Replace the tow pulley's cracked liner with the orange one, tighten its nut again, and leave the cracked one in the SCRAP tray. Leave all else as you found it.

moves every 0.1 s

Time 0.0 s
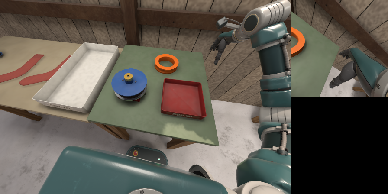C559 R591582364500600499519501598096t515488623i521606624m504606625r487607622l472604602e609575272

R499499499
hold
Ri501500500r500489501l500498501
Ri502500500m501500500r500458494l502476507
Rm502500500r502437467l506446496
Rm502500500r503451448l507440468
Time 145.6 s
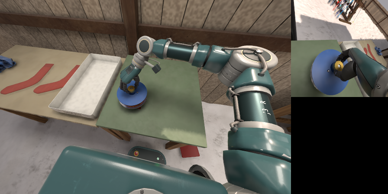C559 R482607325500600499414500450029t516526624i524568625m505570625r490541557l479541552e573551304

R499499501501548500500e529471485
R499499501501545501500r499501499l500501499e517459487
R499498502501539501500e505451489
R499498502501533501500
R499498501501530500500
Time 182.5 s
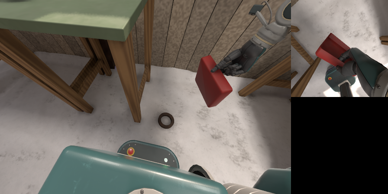C559 R574575326422562487561579510000t515543623i523554625m509555626r490543556l478541551e621551255

R500479499e500479500
R499480499e500479500
R499479499t502523489i497486494m496482489e500480500
R499478500e500481501
R499478500e500479500
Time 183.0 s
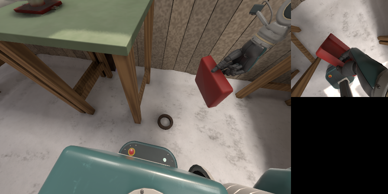C559 R574575326422562487561579510000t514543623i523555625m506555626r490543556l478541551e621550255

R499476499e500477500
R499477499t504523490i498484493m500483491e500477500
R500476499e500478500
R499477500e500479500
R499478500t503523489i496486494m499483489e500479500
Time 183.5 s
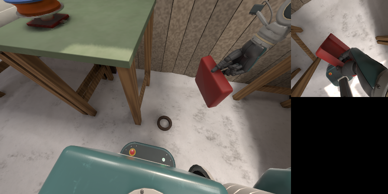C559 R574575326422562487561579510000t514542623i525554625m506555626r490543556l478541551e621550255

R499478499e500479500
R499478499e500479500
R499479499e500480500
R499479500e500480500
R499479499e500480500
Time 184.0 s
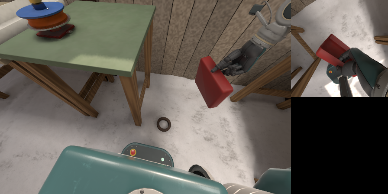C559 R574575326422562487561579510000t514543623i524555625m507555626r490543556l478541551e621551255

R499478499e500480500
R499479499e500481500
R500480500e500482500
R500481500e500482500
R499481499e500482500
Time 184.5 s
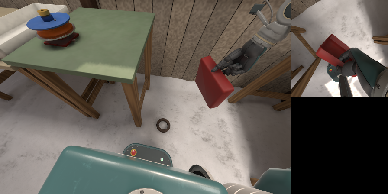C559 R574575326422562487561579510000t514543623i524555625m507555626r490543556l478541551e621551255

R498482499e500483500
R499483499e500484500
R499482499i496485493m498482489e500484500
R499482499e500484500
R499483499e500484500
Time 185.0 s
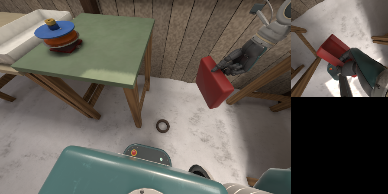C559 R573574326422562487561579510000t514543623i522555625m507555626r490543556l478541551e621551255

R499484500t504522490i498483492e500484500
R499484500e500484500
R499486499e501486499
R499489499e501487498
R499493499i501482491
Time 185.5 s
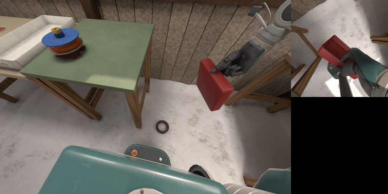C559 R573576326422562487561579510000t514542623i518555625m507554625r490543556l478541551e621552254

hold
hold
Rt502523489i498485493
hold
hold
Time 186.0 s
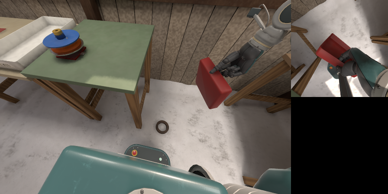C559 R573577326422562487561579510000t515542624i524554625m507554626r490543556l478541551e621552254

R499498499i497487494
R499495499e500496500
R499489499e500490500
R499483499e500484500
R499478499e500480500
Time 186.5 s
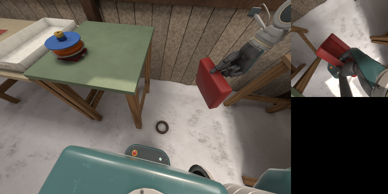C559 R573576326422562487561579510000t515542623i524554625m507554626r490543556l478541551e621552254

R499473499e500477501
R499470500e499475502
R499473500e500476501
R499475499e500477500
R499476499e500477500
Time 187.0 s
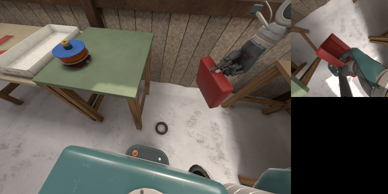C559 R573575326422562487561579510000t515542623i524554625m507554626r490543556l478541551e621551255

R499476499e500477500
R499477499e500478500
R499478499e500479500
R499478499e500479500
R499478499e500479500
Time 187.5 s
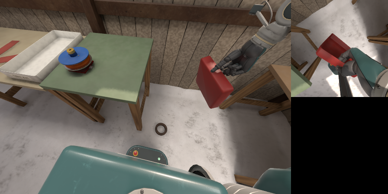C559 R574575326422562487561579510000t515542623i524554625m507554626r490543556l478541551e621551254

R499479499e500480500
R499480499e500481500
R499479499t503522490i497486494m498482489e500481500
R498480499e500481500
R498480499e500481500
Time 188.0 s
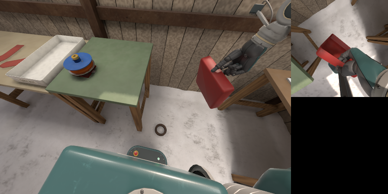C559 R573575326422562487561579510000t515542623i524554625m505554626r490543556l478541551e621551254

R499482499e500482500
R499486499m500484490e501484498
R499492499e501490498
hold
Rm498482489
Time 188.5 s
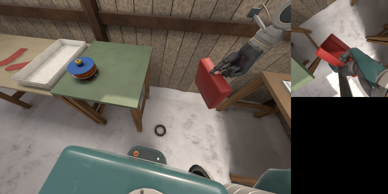C559 R573577326422562487561579510000t515542623i525554625m507554626r490543556l478541551e621552254

hold
hold
hold
B501504500
B504513500
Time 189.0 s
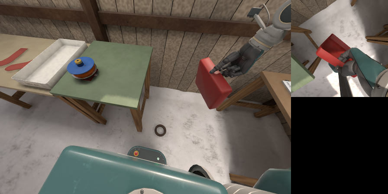C559 R573577326422562487561579510000t516542624i525554625m507554626r490543556l478541551e621552254

R498499500 B507525499
B510537499
B513547499
B516556499
B517562499
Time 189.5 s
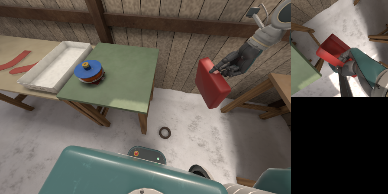C559 R573577326422562487561579510000t516542624i525554625m507554625r490543556l478541551e621552255

B518565499
B518566499
B519565498
B518562498
B516557499
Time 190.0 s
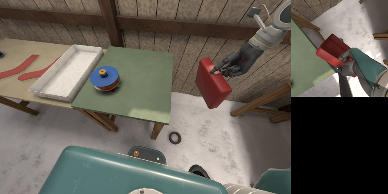C559 R574577326422562487561579510000t516542624i525554625m507554626r490543556l478541551e622552254

B513550499
B511541499
B509531499
B506519500
hold
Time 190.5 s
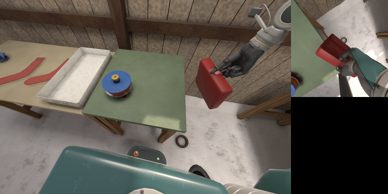C559 R574577326422562487561579510000t516542624i525554625m507554626r490543556l478541551e622552254

hold
Ri495485493
hold
hold
Ri498483492
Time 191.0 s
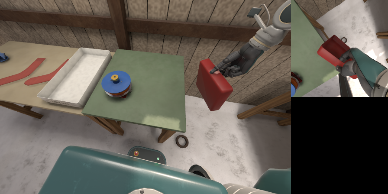C559 R573577326422562487561579510000t515542623i522555625m507554625r490543556l478541551e621552254

hold
hold
R499499499i493489495
R498499499500499500500i493492496m497482488
R497499500500496500500t504524490i494490495
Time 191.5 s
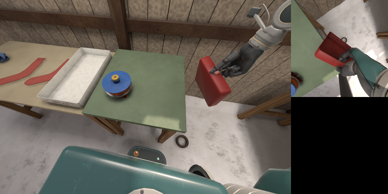C559 R573577326422562487561579510000t515541624i525553625m507554626r490543556l478541551e621552254

R494499501500491499500t505523490i497485493
R491498502500485499500t504522490i497483491m498484489
R488498503500478499500
R485498504500472500500i495485493m498484490
R483498504500469500500
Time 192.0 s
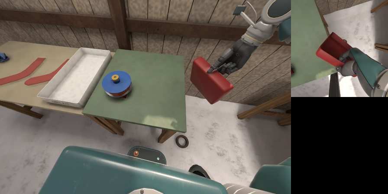C559 R569576327430562464555579528000t515541624i524554624m506554625r490543556l478541551e618552262

R482498504501468499500
R482498504501468499500
R482498503501468500500
R482499502500469500500
R481499501500469499500
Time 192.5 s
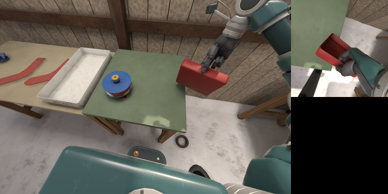C559 R562576327460562432531579553000t515541624i525554625m507554625r490543556l478541551e609551276

R481498501501468499500e486436507
R481498501501468500500e485433505
R483497499501467500500e482449508
R482498499501467500500e481474512
R482500499501468500500e482485513
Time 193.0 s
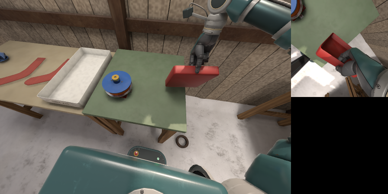C559 R556576327499562421501579561000t515541624i525554625m507554625r490543556l478541551e601531282

R482499498501468500500e484490512
R482499496501468500500e485494512
R482499495501469500500e485489509
R482499495501469500500e485488508
R482499494501469500500e487493508
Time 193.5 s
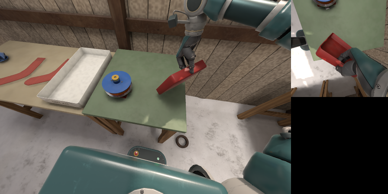C559 R548576326545562436465578551000t515541624i525554625m507554625r490543556l478541551e593525287

R483500494500468500500e489498508
R484500493500468500500e491498506
R484500492500469500500
R484500492501469500500
R484500491501468500500
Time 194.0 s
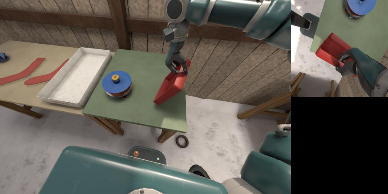C559 R542576324572562470443578524000t515541624i525554625m507554625r490543556l478541551e588524290

R486500491500468500500
R486500490500469500500e498499501
R487501490500469500500e498498500
R487501490500469500500t504523490i495485493e500499500
R487501490500469500500e501501500
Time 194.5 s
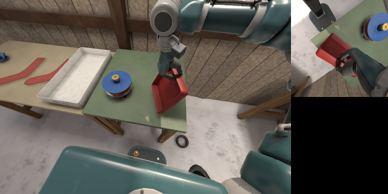C559 R536577322577562514439579489000t515541624i525553625m507554625r490543556l478541551e587523291

R488501489500469500500
R489501489500468500500
R489501489500468500500
R490501489500469501500
R490501489500469500500
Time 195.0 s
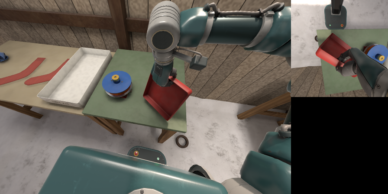C559 R530578318557562553454578458000t515541624i525554625m507554625r490543556l478541551e590525290

R491501489500469500500t505523490i495484492e509503494
R491501490500470500500e511503493
R492501491500472500500
R493501492500476500500
R494501494500482500500
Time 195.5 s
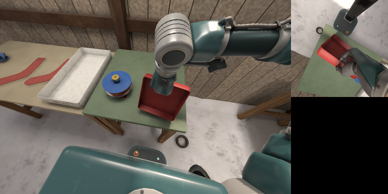C559 R525579315526562574479578442000t515541624i522554625m507553625r490543556l478541551e594527287

R495500496500487500500
R496500497499492500500
R498500498499495500500
hold
hold
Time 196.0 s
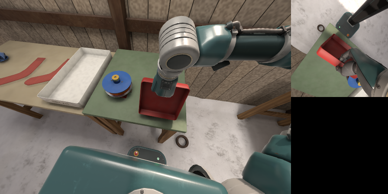C559 R523579314512563577490578438000t516541624i522554625m507553625r490543556l478541551e596528286

R498499498500500500500
hold
hold
R499501500t504523490
R499504501
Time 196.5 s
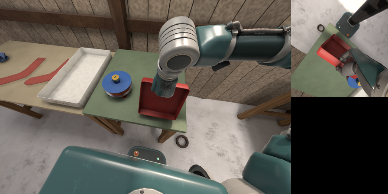C559 R523579314512562577490578438000t515541624i522554625m507553625r490543556l478541551e596529286

R500509504
R500511506
R500511508499500500500
R500510509498500500500
R501509513497500500500
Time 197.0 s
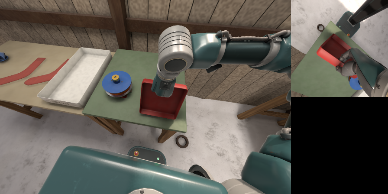C559 R524585317512564576490577437000t515541624i522554625m507553625r490543556l478541551e596532287

R502508517495500501500
R503508523493500501500
R504510528491500502500e499509503
R505514531490500502500e495510506
R505518532489499502500
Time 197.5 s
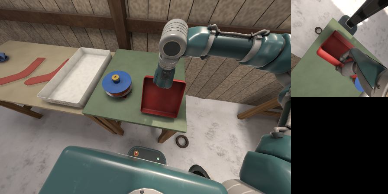C559 R526591330511574567488568427000t515541624i522553624m507553625r490543556l478541551e595537289

R504522532488499502500t503523490m498485491
R504525531486500502500
R504528529485500502500
R504530526485500503500
R503532523485500503500
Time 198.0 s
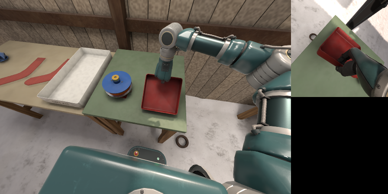C559 R528603343508587548486549414000t515541624i522553624m506553625r490543556l478541551e588547296

R502532520485500503500t504525489m499486492
R502531516485500502500e474520514
R501530513486500502500e473518513
R501526509488500502500t503525488i498486493m496485491
R500523506490500502500
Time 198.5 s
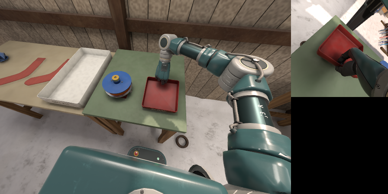C559 R529621351503597523484523404000t515540624i522552624m509552624r490543556l478541551e575558303

R500516504492500501500
R500513502494500500500t503526488m498487492
R499507501
Rm500488493
R499499499m502491495
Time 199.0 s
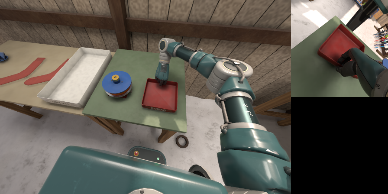C559 R530627353502599512484512402000t513539624i521552624m502551624r490543556l478541551e569562304

Rm503492496
hold
Rm501490494
hold
R499501499
R499503499
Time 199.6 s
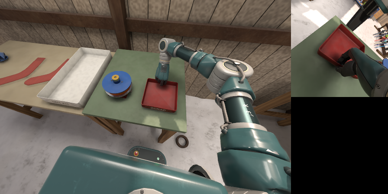C559 R530627353502599512484512402000t514540624i521552624m505552624r490543556l478541551e569562304

R499504499
R499503499
R499503498t502527488i499487494
R499503498
R499499499
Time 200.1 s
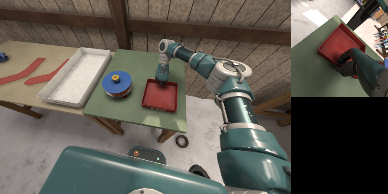C559 R530629353502599512484512402000t514539624i523551624m505551624r490543556l478541551e569563305

Ri498489495m500490495
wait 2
Ri497490495
hold
Rt501520492i498493497m500493497
Rt500506498i499498499m500498499
R499498499t500499500i500501500m500501500
R499497499t500499500
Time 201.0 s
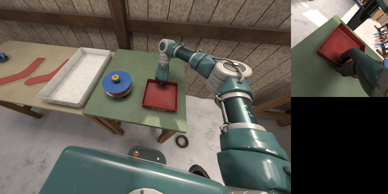C559 R530628353502599512484512402000t515538625i524553624m505553625r490543556l478541551e569563304

R499496499t500499500i500501500m500502500
R499496499t500498500i500502500m500502500
R499495499t500494499i501507500m500506500r500499502l500499502
R499492498t500489500i500513501m501512501r500498504
R499487499t500485500i500517501m501517501r500499503l500498505
